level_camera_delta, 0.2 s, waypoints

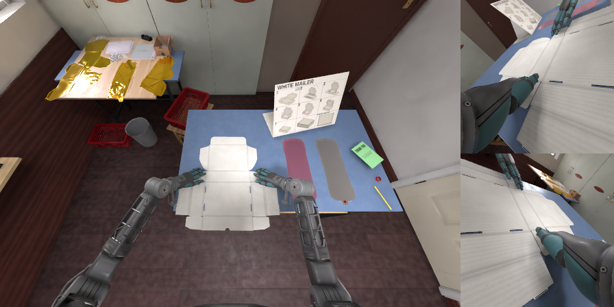R 203 811 200, 0 100 -8, -66 6 75, 29, tips 55 104 74, 26 142 99, 4 153 101, -17 145 97. L -211 812 201, -1 100 -7, -67 -6 -74, 30, tips 55 -104 74, 27 -144 97, 4 -154 101, -18 -145 97. Base. Head 0 64. Camera 1586, 0 90 44, 100 0 0

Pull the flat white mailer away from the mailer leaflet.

R501501499499500499498t500500500i500500499m502497504r500500500 L500502500499500501498t500500500i500499499m500504504r500500500 B500500500
